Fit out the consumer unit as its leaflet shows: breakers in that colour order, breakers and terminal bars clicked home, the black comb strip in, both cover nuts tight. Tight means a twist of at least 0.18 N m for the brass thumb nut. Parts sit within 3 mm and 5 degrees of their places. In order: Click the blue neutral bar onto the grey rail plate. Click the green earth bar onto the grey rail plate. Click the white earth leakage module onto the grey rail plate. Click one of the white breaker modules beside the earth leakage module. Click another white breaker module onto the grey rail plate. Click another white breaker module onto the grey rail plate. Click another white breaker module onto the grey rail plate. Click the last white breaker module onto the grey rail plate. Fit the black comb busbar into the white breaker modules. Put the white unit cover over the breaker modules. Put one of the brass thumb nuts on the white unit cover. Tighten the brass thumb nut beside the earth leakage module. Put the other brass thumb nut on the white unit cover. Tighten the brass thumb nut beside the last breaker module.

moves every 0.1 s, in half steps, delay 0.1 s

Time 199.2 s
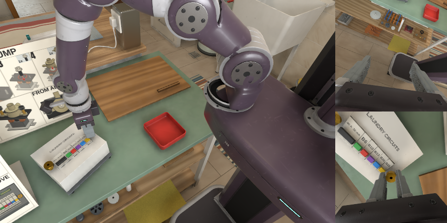C549 R442648357499600500470499595024e474528354 L547616233456577546568495573094e580505225

R504500502500520500500
hold
hold
R504500502500500500515
R504500502500500500509
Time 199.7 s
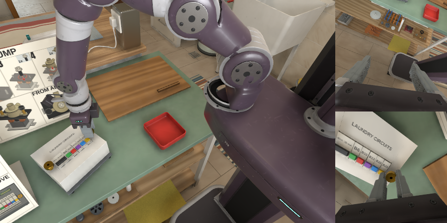C549 R442648357499600500488499599024e474528355 L547616233456577546568495573094e580505225

hold
hold
R500498500500476500500
R500498500500434500500
R502498500500406500500
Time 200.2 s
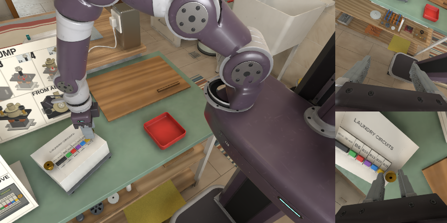C549 R442648357499600500474499597033e474528355 L547616233456577546568495573094e580505225

R502498500500398500500
R502498500500396500500
R502498502500394500500
R502498502500396500500
R502498500500398500500
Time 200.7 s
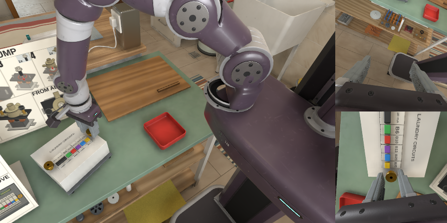C549 R442648357499600501406499533033e474528355 L547616233456577546568495573094e580505225

R502498500500398500500
R502498500500396500500
R502498500500396500500
R502498502500398500500
R502498502500396500500
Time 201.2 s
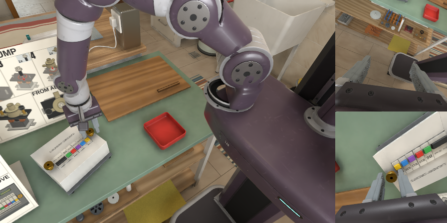C549 R442648357498600500420499440033e475528354 L547616233456577546568495573094e580505225

R502498500500396500500
R502498500502396500500
R502498500502398500500
R502498500500396500500
R502498502500396500500
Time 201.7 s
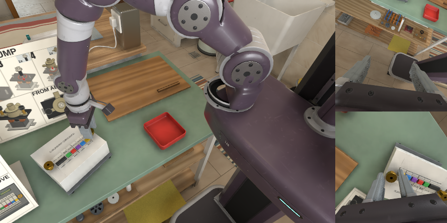C549 R442648357498600501505501400033e475528354 L547616233456577546568495573094e580505225

R502498502502398500500
R502498500502398500500
R500498500500396500500
R500498500500396500500
R502498500500396500500
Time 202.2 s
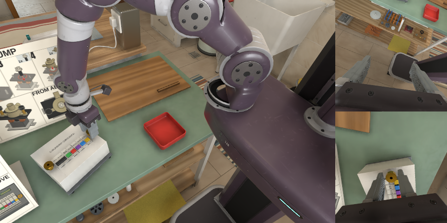C549 R442648357498600500586502449033e475528355 L547616233456577546568495573094e580505225

R502496500500396500500
R502496502502420500500
R502498502502462500500
hold
hold
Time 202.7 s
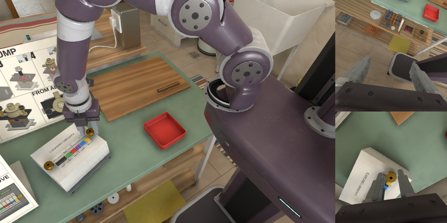C549 R442647357499600501599501513033e475528354 L547616233456577546568495573094e580505225

R502498500500502500467
hold
hold
hold
R502498500498522500500
R502498500498564502500
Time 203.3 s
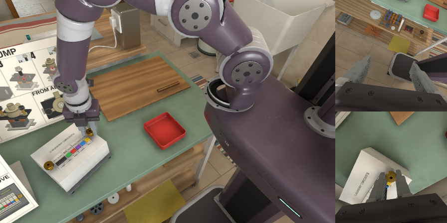C549 R442647357499600501599501512024e475528354 L547616233456577546568495573094e580505225

R502498500500594502500
R502498500500604500500
R502498500500604500500
R502498500500604500500
R502498500498604502500
